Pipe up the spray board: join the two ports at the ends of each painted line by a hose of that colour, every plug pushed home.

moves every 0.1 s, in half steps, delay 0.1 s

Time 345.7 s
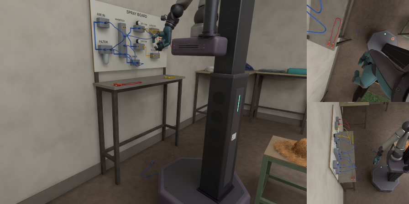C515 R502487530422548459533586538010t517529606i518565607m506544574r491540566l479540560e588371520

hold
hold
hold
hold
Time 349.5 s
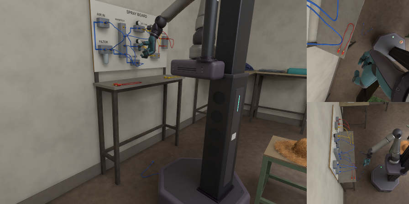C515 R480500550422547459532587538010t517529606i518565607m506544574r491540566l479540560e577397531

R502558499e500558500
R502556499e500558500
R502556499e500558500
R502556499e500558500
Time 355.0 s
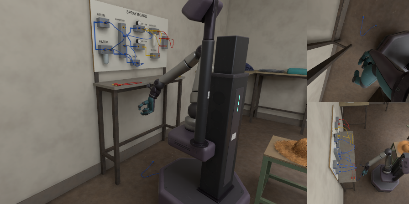C515 R480599550422547459532587538010t517529606i518565607m506544574r491540566l479540560e577497531

R502558499e499558503
R502556499e500556500
R502554499e499556498
R502554499e499556498
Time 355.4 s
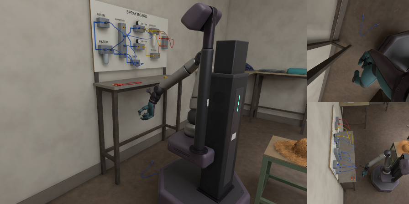C515 R480608550422547459532587538010t517529606i518565607m506544574r491540566l479540560e577506531

R500552500e499556498
R500554500e500556500
R500556500e499558503
R502556499e500556500
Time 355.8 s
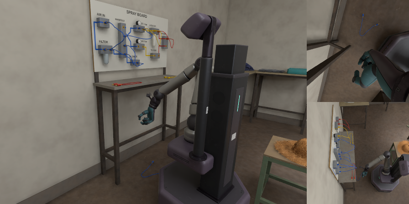C515 R480616550422547459532587538010t517529606i518565607m506544574r491540566l479540560e577515530

R502556499e500556500
R502554499e499556498
R500554500e500556500
R500554500e499556498
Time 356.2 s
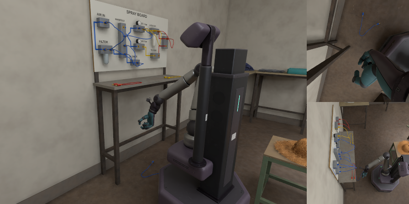C515 R480625550422547459532587538010t517529606i518565607m506544574r491540566l479540560e577524531

R500550500e501556496
R502542499e502554489
R502532499e503542490
R500520500e502528493
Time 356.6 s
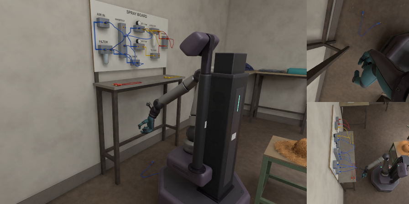C515 R480633550422547459532587538010t517529606i518565607m506544574r491540566l479540560e577532530

hold
hold
hold
hold
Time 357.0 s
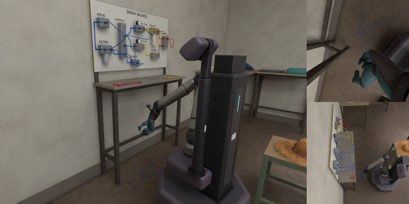C515 R480636550422547459532587538010t517529606i518565607m506544574r491540566l479540560e578536529

R511508513506502500500t499495500i499505500
R522518526513506500500
R528538545523512499500t500496500
R529560560529518498500
R527582571533522497500
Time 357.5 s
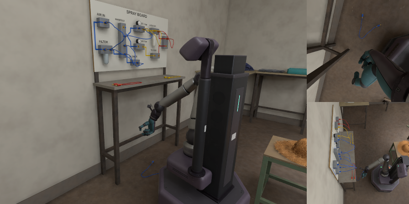C515 R482638554421550463534584542017t517524606i517569607m506544574r491540566l479540560e577535528

R525594578532524495500
R522594575528524495500
R517590568523522494500
R514584561521522493500
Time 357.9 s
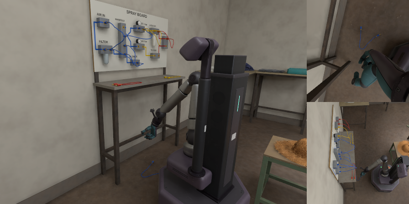C515 R485650564419555479540577550018t517524606i517570607m506544574r491540566l479540560e568536532

R514582559520520491500
R514582559518522490500
R514586565517522488500
R514596571518526485500
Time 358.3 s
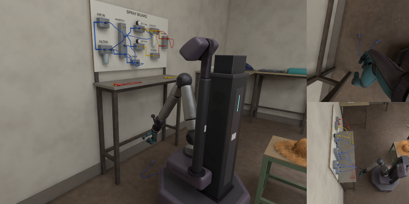C515 R488666576420560496549569553018t517524606i517570607m506544574r491540566l479540560e548540534

R514606578519528481500e313590484
R515610581518528479500e316610483
R513614582517530475500e330624484
R513616582514530474500e347638487
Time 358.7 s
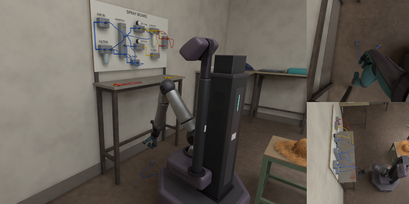C515 R490682588426566512562560551018t517524606i517570607m506544574r491540566l479540560e522551533

R513618580511530471500
R514620578509530470500
R513620576505528466500
R513620574505528465500
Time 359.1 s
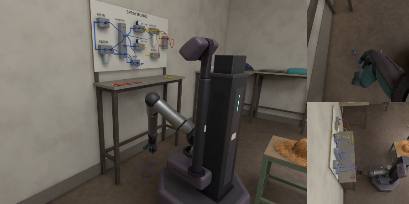C515 R492701601440575527577546543018t517524606i517570607m506544574r491540566l479539560e500572532

R512622572504528463500e436670505
R513622569503528459500
R515620567500526458500
R514612561500524456500
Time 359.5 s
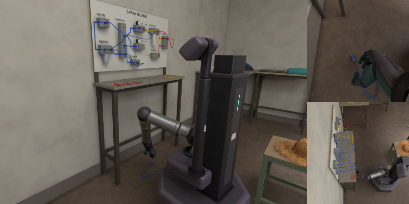C515 R495720613460584536590529531018t517524606i517570607m506544574r491540566l479539560e489598532

R514598548498520458500
R512580534498516463500
R510558522499512473500
R506534511499506484500
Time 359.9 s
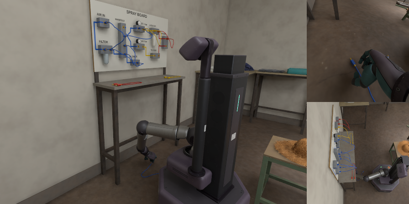C515 R498737622485591539598507520018t517524606i517570607m506544574r491540566l479539560e489622537

hold
hold
hold
hold
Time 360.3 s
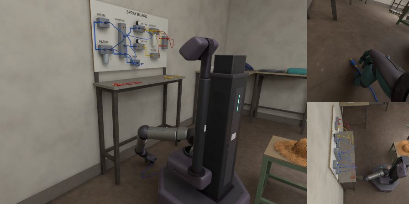C515 R499741623493592538598500517018t517524606i517570607m506544574r491540566l479539560e490630538

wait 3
R499500503
hold
hold
R500498500
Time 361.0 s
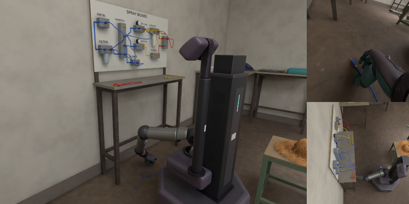C515 R499741624493592538598500517018t517524606i517570607m506544574r491540566l479539560e490630539

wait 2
R511514502500502500500
R522530507
R522538507
R513536506
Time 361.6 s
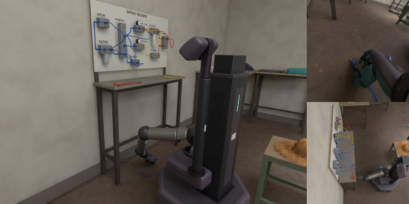C515 R501744624494592538599500517018t517524606i517570607m506544574r491540566l479539560e491631539

R505532502
R503528501
R500520500
hold
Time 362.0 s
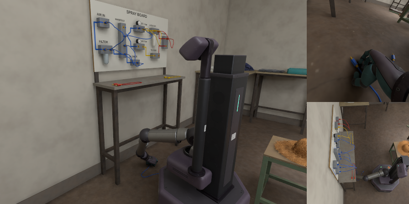C515 R502749625494592538599500516018t517524606i517570607m506544574r491540566l479539560e493637541

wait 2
Ri500500501
hold
Rt500504501i500496501
hold
Ri500495501
Ri500495500
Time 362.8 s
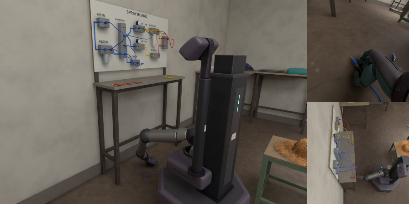C515 R502749625493592539599500517015t517525606i517568608m506544574r491540566l479539560e493637541

R502506499t500503500
Rt500503500i500495500
Rt500498500i501495500
hold
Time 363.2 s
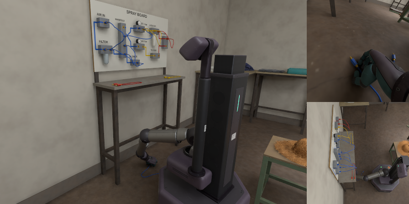C515 R502749625494592539599500517011t518527606i518564608m506543574r491540566l479539560e493637541

Ri500495500
Ri500496501
Ri500496501
Ri500495500
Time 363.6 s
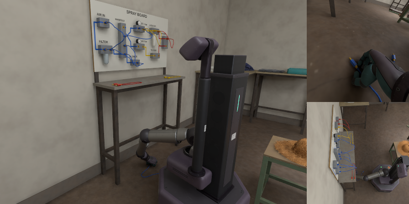C515 R502749625494592539599500516012t518525606i518560608m506543574r491540566l479539560e493637541

hold
Ri500495500
Ri500495500
hold
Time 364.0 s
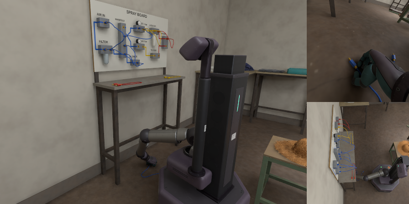C515 R502749625494592539599500516010t518525606i519557608m506543574r491540566l479539560e493637541

Ri500495500
Rt499502500i500499499
Rt500506499i501496497m500500498r499500498l500500498
Rt500509498i501493496m500500497r500500497
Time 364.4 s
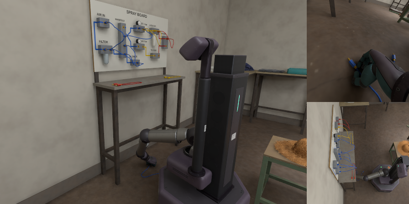C515 R502750625494592539599500517007t518527605i519553607m506543574r490540566l479539560e493637541

R502502499t500508498i501493496m500500497r500500497l500500497
R504496499t500507499i501493498m500500497r500500497
R502486499t500506499i501493498m500500497r500500497l501500498
R502476499t500506498i501492497m500500497r500500497l501501498
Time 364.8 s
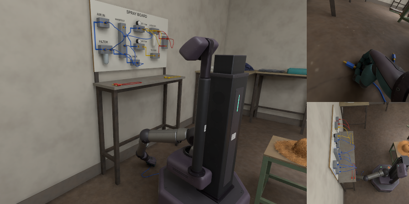C515 R502750625494592538599500516000t518534605i520549606m506543570r490540562l479540556e493638541

R498466501t500506497m500500497r500500497l500501498
R498460501t500504498i501494496m500500497l500500498
R500458500t500503499i500494497m500500497r500501497l500500498
R500466500l500500498
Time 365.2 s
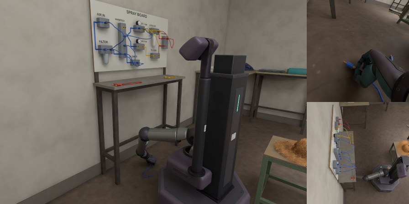C515 R502745625493592538599500517000t518535606i519549607m506543566r490540559l479540554e492634540

Rm500501498l500501498
Rt500504498r499501499
Rm500501499r499502499
hold
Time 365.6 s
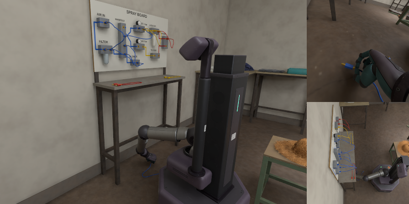C515 R502742625494592538599500517000t518534607i522548608m506544564r490542557l478541552e491630540

Rr500501500
R500502500
R500510500
R500520500
R502528499
R502532499
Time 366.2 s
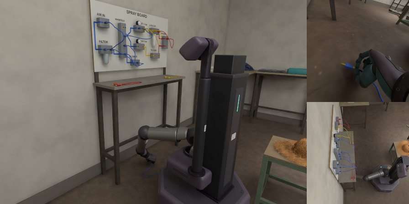C515 R502743625494592538599500517000t518534607i522548608m506545563r490543556l478541551e491631540

R500530500
R500528500
R498518501
hold
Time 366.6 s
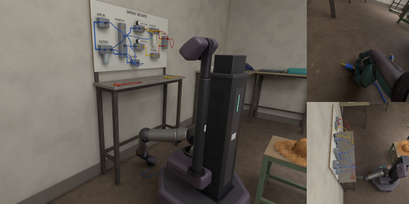C515 R502748625494592538599500516000t518534607i522548608m506545563r490543556l478541551e492636540

hold
hold
hold
Ri499495496m500500501
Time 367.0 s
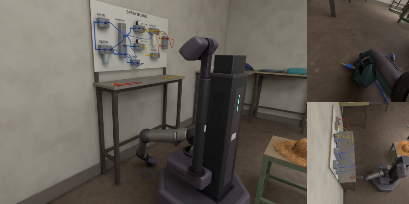C515 R502749625494592538599500516000t518534607i522548608m506545563r490543556l478541551e493637541

Rt499502499i498500498m500499504r500499502l500500502
Rt499499499i498508499m500500506r500498506l500499503
Rt499498500i498513500m500501507r500498508l500498505
Rt499497500i497512500m500500506l500499503
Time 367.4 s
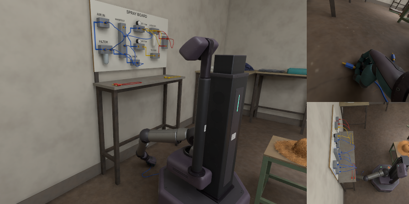C515 R502749625494592538599500517000t518535606i520551607m506544567r490542559l478541553e493637541

Ri498507501m500499505r500500504
Rt500499500i499502500m500500502r500500502l500500502
Rm500500501
Ri500499500
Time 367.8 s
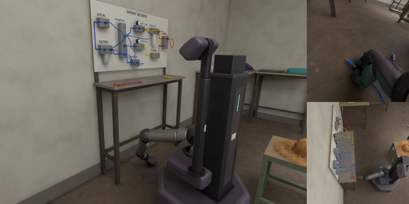C515 R502749625494592538599500517007t517532606i518563608m506544574r490540566l478540557e493637541

Rl501500502
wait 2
R499498504
R496500508
R496502512
R496506512
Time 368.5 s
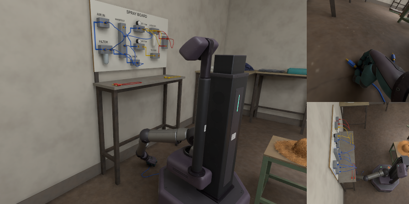C515 R502749625494592538599500517006t517532606i518562608m506544574r490540566l479540559e493637541

hold
hold
hold
Rt501500501
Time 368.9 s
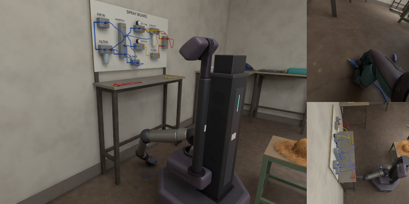C515 R501749626494592538599500517006t517532606i518562607m506544574r490540566l479540559e494638542

hold
Rt501500502
Rt501504501i501496500
Rt500504501
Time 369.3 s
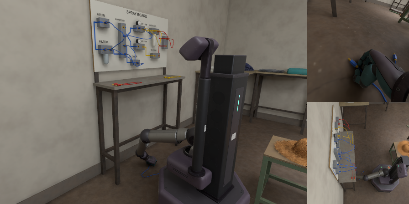C515 R501749626494592538599500517005t517533606i518562607m506544574r490540566l479540559e494638542

Ri500495500
Ri500495500
Rt500502500i500495500
Rt500502500i501495500
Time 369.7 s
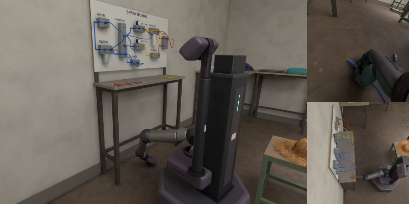C515 R501749626493592539599500517000t517535606i518557608m506544574r490540566l479540559e494638542

Rt500500499i500498499
Rt500504497i501495497m500500498r500500498l500500498
Rt501509496i502492495m500500497r500500497
Rt501510496i502492496m500500497l501500497
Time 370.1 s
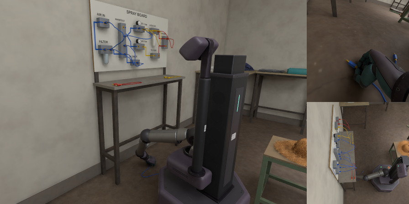C515 R501749627493592538599500517000t518535605i519554607m506544573r490540566l479540559e494638542

Rm500500497r500500497
R502498499i500492496m500500497r500500497l501500498
R502492499m500500497r500500497l500500498
R502482499m500500497r500500497l500500498
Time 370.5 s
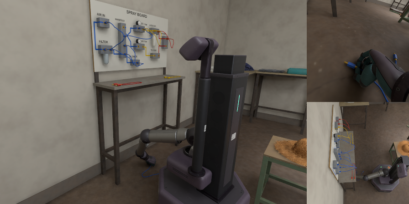C515 R501750627493592538599500517000t518537605i521553607m506544569r490540562l479540556e494638542

R500470500t500506498i499494497m500500497l500500498
R500460500t500504499i499496498m500500497r500501497l500501498
R500456500m500500497l500501498
R502466499m500501498
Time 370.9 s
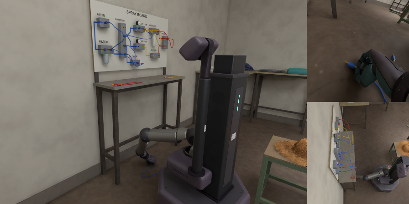C515 R501746627493592538599500517000t517537606i519553608m506544565r490540559l479540553e493635542

Rr499501499l500501499
hold
hold
hold
